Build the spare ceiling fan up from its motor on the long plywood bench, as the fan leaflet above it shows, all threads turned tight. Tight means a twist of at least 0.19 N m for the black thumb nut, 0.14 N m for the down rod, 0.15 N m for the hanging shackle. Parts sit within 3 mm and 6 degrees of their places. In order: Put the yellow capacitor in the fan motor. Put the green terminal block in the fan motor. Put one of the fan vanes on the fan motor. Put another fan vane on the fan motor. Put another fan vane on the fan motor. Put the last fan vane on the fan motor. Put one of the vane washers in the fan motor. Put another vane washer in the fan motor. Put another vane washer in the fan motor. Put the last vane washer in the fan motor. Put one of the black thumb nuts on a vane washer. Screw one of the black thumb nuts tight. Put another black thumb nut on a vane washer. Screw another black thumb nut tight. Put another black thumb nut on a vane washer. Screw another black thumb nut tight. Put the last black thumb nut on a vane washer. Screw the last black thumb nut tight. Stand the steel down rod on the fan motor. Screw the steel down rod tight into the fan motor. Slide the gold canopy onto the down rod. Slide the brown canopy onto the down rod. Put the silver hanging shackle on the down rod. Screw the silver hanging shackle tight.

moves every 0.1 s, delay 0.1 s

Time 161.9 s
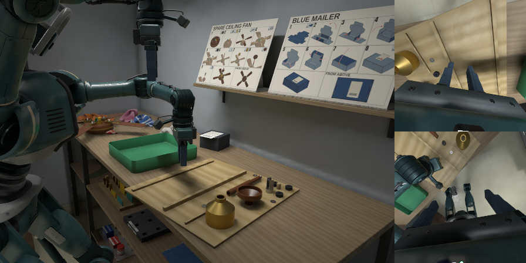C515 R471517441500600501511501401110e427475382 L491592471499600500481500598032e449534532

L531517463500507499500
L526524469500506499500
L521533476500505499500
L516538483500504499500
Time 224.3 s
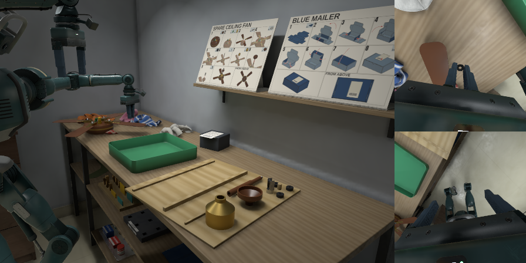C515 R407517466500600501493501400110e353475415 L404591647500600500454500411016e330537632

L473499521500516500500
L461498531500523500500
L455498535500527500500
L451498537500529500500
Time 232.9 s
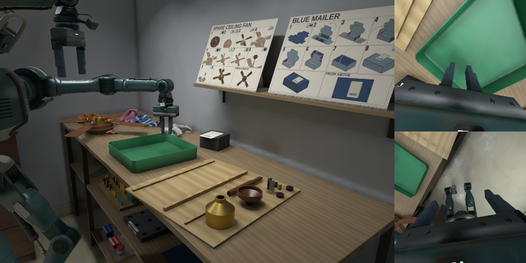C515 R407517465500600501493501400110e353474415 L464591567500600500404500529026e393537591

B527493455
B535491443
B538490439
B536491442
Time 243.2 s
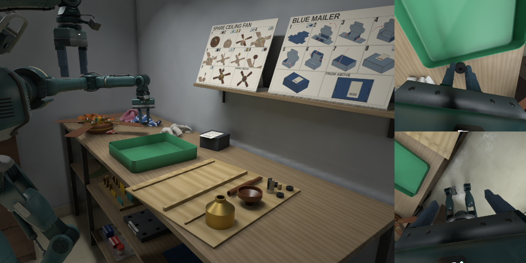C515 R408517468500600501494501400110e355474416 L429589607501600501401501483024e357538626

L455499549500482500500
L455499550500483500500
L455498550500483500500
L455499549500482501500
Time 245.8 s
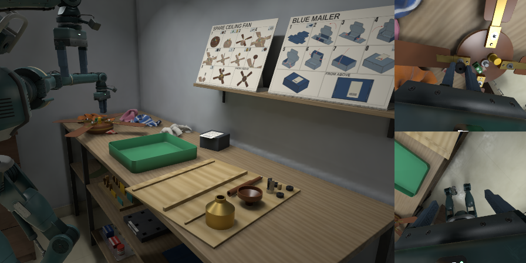C515 R408517468500600501494501400110e355474416 L349592694500600500470500405024e307537632

hold
hold
hold
L498506500500499500500
L497512500
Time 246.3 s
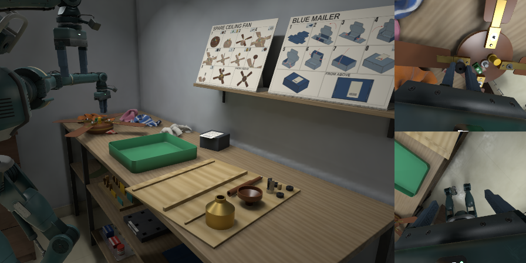C515 R408517468500600501494501400110e355474416 L349592694500600500470500405024e307537632

L497514500500499500500
L499512500
L500510500
L501509500
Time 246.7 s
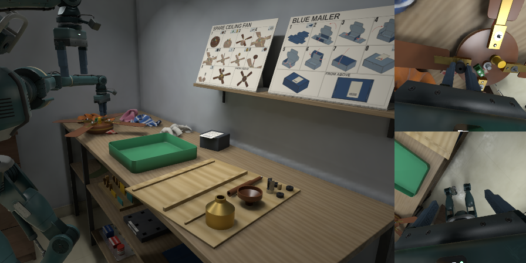C515 R408517468500600501494501400110e355474416 L348597693500600500471500404024e306537632

hold
hold
hold
L500502500500524500500
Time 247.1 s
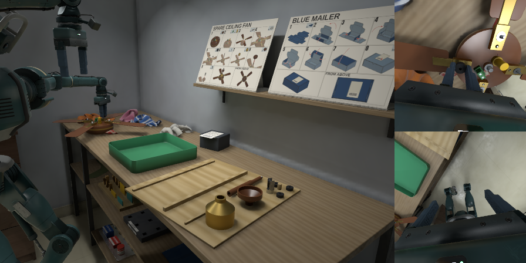C515 R408517468500600501494501400110e355474416 L348599693500600500471500404024e307538632

L501502500500548500500
L501502500500559500500
L501502500500560500500
L501502500500560500500e500503499
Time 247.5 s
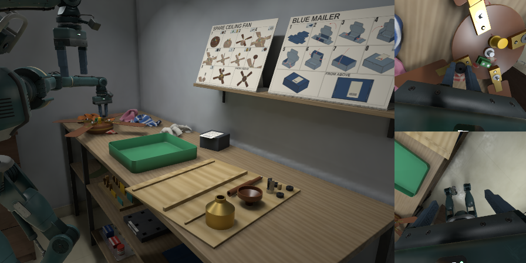C515 R408517468500600501494501400110e355474416 L349599694500600500413500451024e307537632

L501502500500560500500
L501502500500560500500
L500502500501560500500
L500502500501559500500
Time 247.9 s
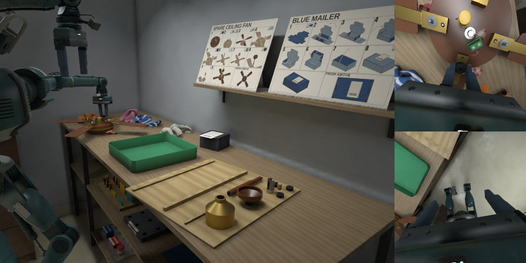C515 R408517468500600501494501400110e355475416 L349599694500600500406500534024e307538632

L500501500500559500500
L500501500500560500500
Re500499500 L500501500500560500500e499503500
L500501500501560500500
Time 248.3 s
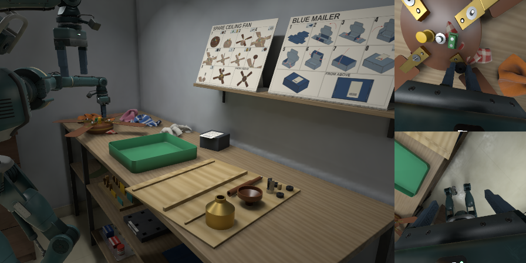C515 R408517468500600501494501400110e355475416 L349599694500600500456500590024e307538632

L500501500501559500500
L500502500501559500500
L500501500501559500500
L499501500501559500500
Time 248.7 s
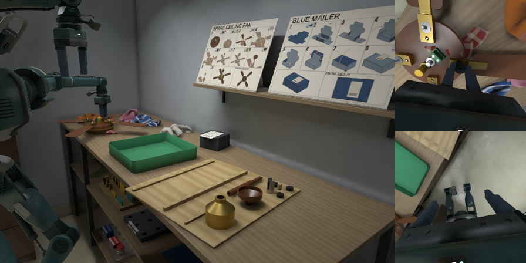C515 R408517468500600501494501400110e355474416 L349599693500600500549500587024e307538632

L499501500501559500500
L499501500501559500500e499503500
L499501501501559500500
L500501501501559500500
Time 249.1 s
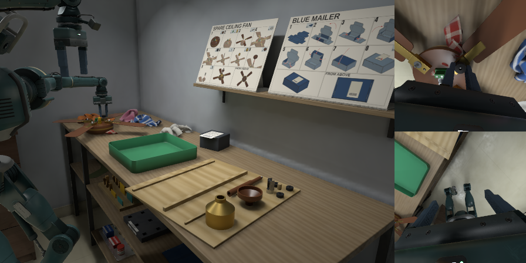C515 R408517468500600501494501400110e355474416 L349599693500600500598500519024e307539632

L500501501501555500500
L500501501500536500500
hold
hold
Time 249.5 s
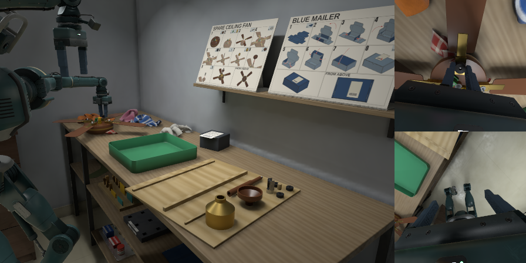C515 R408517468500600501494501400110e355474416 L349599693500600500594500466024e307538632

hold
L500501501500500500510
L500501501501500500508
hold
hold
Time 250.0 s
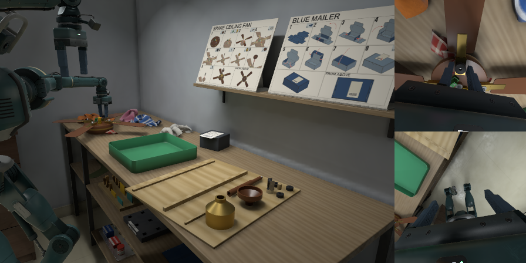C515 R408517468500600501494501400110e355474416 L349600693500600500594500466032e306538632

L500500500499486500500
L500500500499462500500
L501500500500445500500
L500500500500440500500e499503499
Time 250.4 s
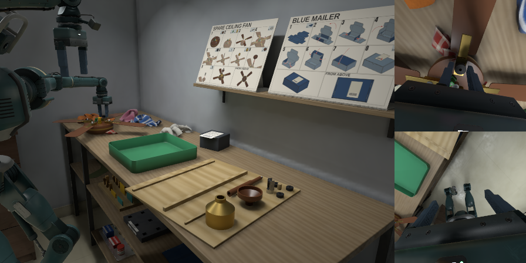C515 R408517468500600501494501400110e355474416 L349599693500600500600500501032e307538632

L500500500500439500500
L500500500500439500500
L501499500500439500500
L500499500500438499500
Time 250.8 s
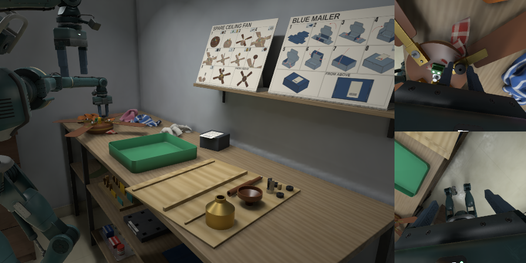C515 R408517468500600501494501400110e355474416 L349599693500600500570500571032e307539632

L500500500499438499500
L500500500499439500500
L500500500499439500500e501501500
L500500500500439500500
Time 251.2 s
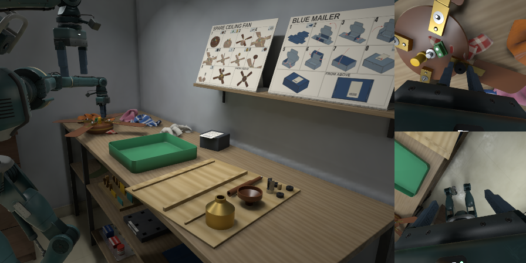C515 R408517468500600501494501400110e355474416 L349599693500600500488500599032e307538632

L499500500500439500500
L500500500499439500500
L500500500499438500500
L500500500500438500500e500502499
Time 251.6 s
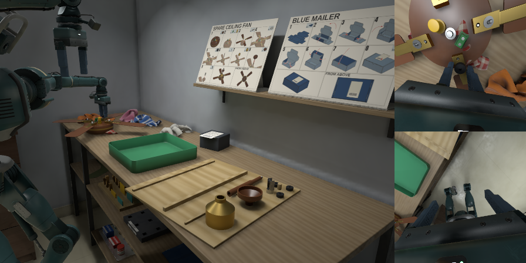C515 R408517468500600501494501400110e355474416 L349599693500600500415500553032e307538632

L500499500500439500500
L500500500499439500500
L500500500499439500500
L500500500500439500500
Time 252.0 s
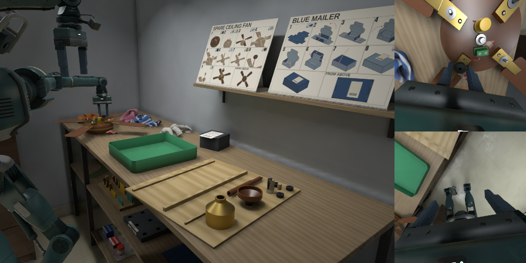C515 R408517468500600501494501400110e355474416 L349599693500600500410500456032e307538632

L500499500500439500500
L500499500500439500500e499501499
L500500500500438500500
L500500500500438500500
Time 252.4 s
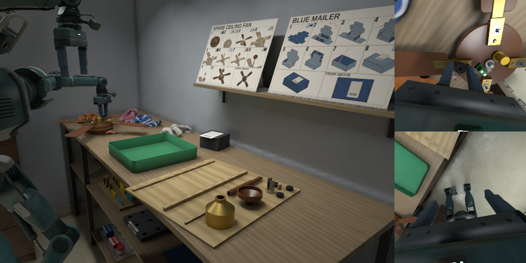C515 R408517468500600501494501400110e355474416 L349599694500600500478500402032e307538632

L500500500500452500468
L500500500500476500500
hold
hold
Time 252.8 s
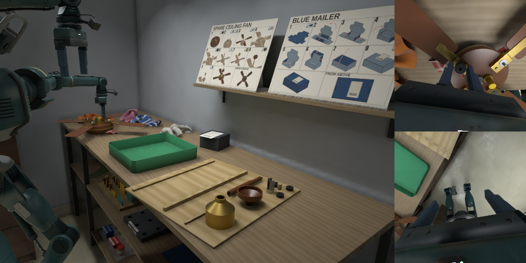C515 R408517468500600501494501400110e355474416 L349599694500600500533500406032e307537632

hold
hold
L500500500
hold
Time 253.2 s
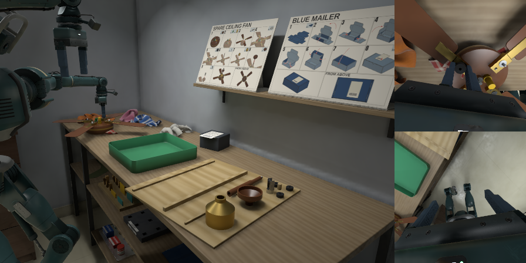C515 R408517468500600501494501400110e355474416 L349599693500600500533500406025e307537632

L500500500500513500500
L500500500500537500500
Re500499500 L500500500500555500500e499504500
L500500500500561500500
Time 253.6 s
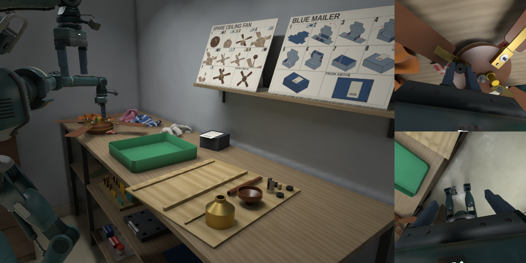C515 R408517468500600501494501400110e355474416 L349599693500600500499500400025e307538632

L500500500500561500500
L500500500501561500500
L500500500500561500500
L500500500500561500500
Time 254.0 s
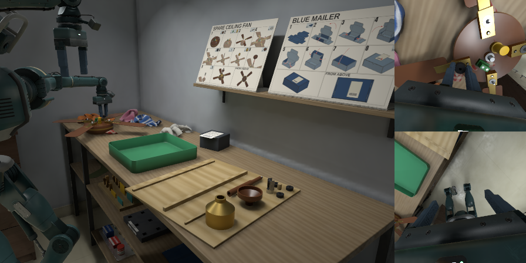C515 R408517468500600501494501400110e355474416 L349599693500600500428500430025e307538632

L500500500500562499500
L500500500500562500500
L500500500501561500500e499502500
L500500500500561499500
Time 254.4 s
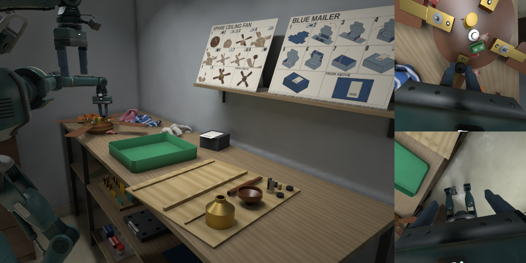C515 R408517468500600501494501400110e355474416 L349599693500600500403500524025e307538632

L500500500500561500500
L500500500501562500500
L500500500501562500500
L500500500501561500500
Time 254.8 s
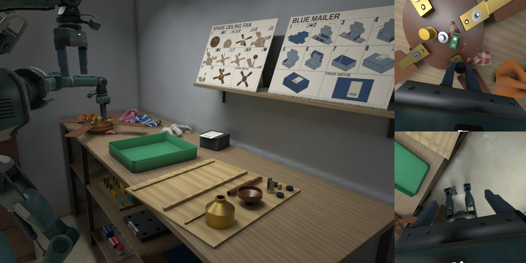C515 R408517468500600501494501400110e355474416 L349599693500600500448500585025e307538632

L500500500501561500500e500503500
L500500500501562500500
L500500500501562500500
L500500500501561500500
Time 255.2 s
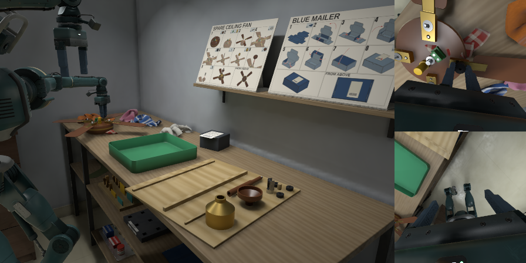C515 R408517468500600501494501400110e355474416 L349599693500600500545500589025e307538632

L500500500501561500500
L500500500501561500500
L500500500501562499500
L500500500500562499500e499503499
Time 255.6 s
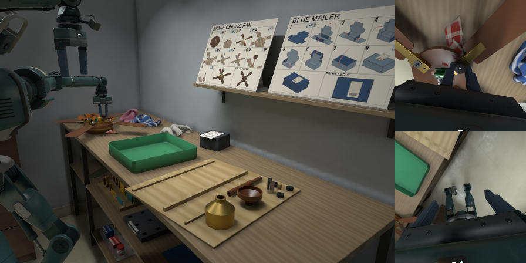C515 R408517468500600501494501400110e355474416 L349599693500600500598500521025e307538632

L500500500500548500500
L500500500500524500500
hold
hold
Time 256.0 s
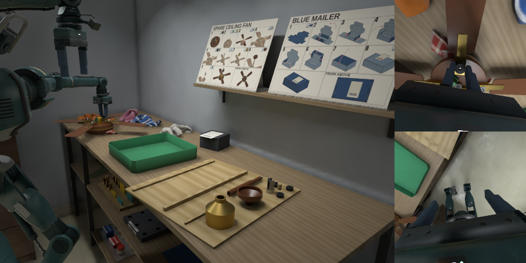C515 R408517468500600501494501400110e355474416 L349599693500600500594500466025e307539632

L500500500500500500510
L500500500500500500508
hold
hold
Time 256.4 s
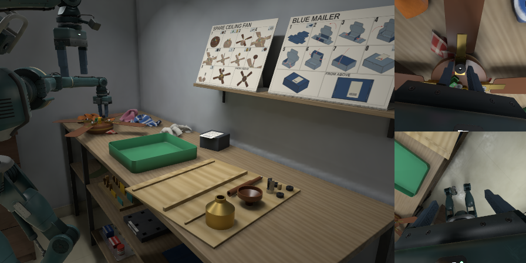C515 R408517468500600501494501400110e355474416 L349599693500600500594500466033e307539632

L500500500500495500500
L500500500500475500500
L500500500500453500500
L500500500500441500500
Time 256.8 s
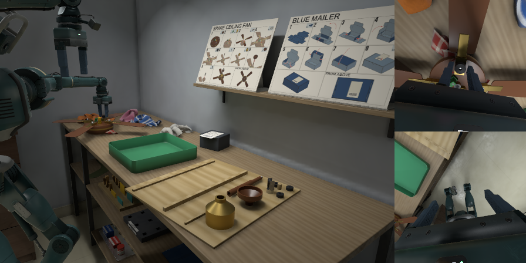C515 R408517468500600501494501400110e355474416 L349599693500600500598500480033e307538632

L500500500500439500500
L500500500500439500500e500503499
L500500500500438500500
L500500500500438499500
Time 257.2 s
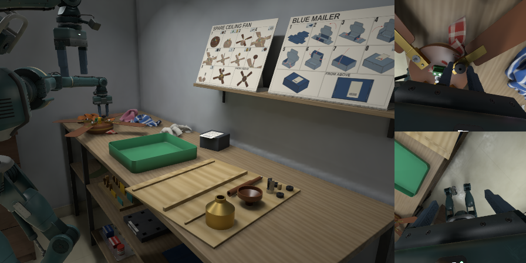C515 R408516468500600501494501400110e355474416 L349599693500600500570500571033e307539632

L500500500499439500500
L500500500499439500500
L500500500500439500500
L500500500500439500500
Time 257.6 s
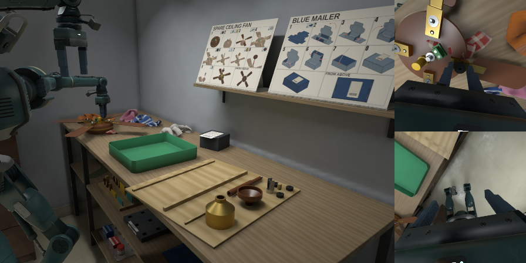C515 R408517468500600501494501400110e355474416 L349599693500600500499500600033e307538632

L500500500499439500500
L500500500499439500500e500502499
L500500500500439500500
L500500500500438500500
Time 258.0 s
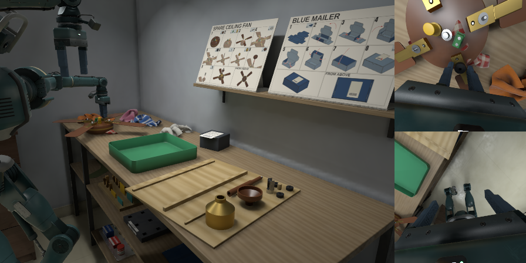C515 R408517468500600501494501400110e355474416 L349599693500600500422500562033e307538632

L500500500500438500500
L500500500500439500500
L500500500500439500500
L500500500500439499500e500502499
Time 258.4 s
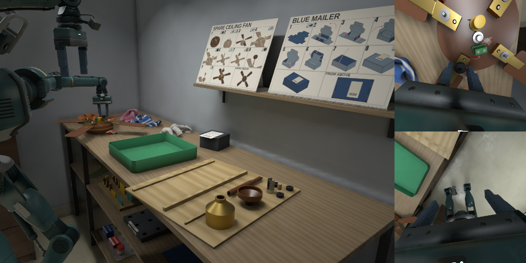C515 R408517468500600501494501400110e355474416 L349599693499600500406500466033e307537632

L500500500500439499500
L500500500499439500500
L500500500499438500500
L501500500500439500500
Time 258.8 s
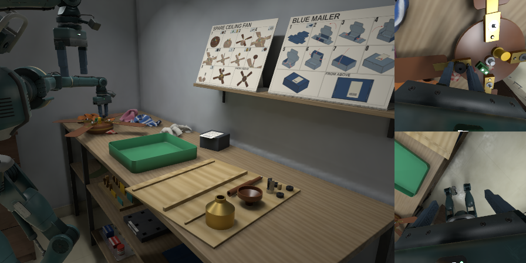C515 R408517468500600501494501400110e355474416 L349599693500600500457500410033e307538632

L500500500500443500468e499502499
L500500500500464500500
L500500500500486500500
hold
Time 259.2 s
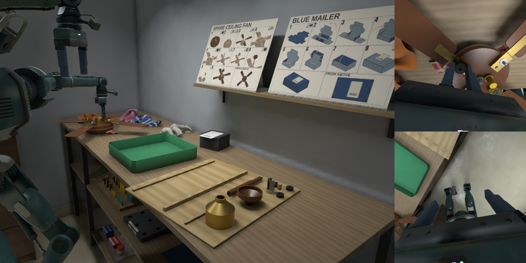C515 R408517468500600501494501400110e355474416 L349599693500600500532500405025e307538632

L500500500500504500500
L500500500500525500500
L500500500500548500500
L500500500501559500500
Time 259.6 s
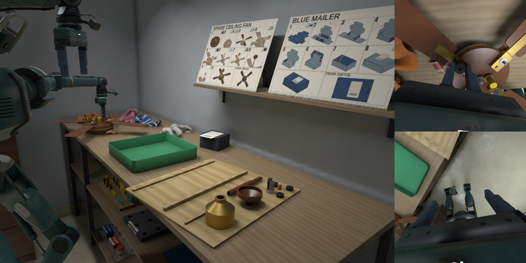C515 R408517468500600501494501400110e355474416 L349599693500600500519500402025e307538632

L500500500501561500500
L500500500501561500500
L500500501501561500500
L500500501501561500500e500503500
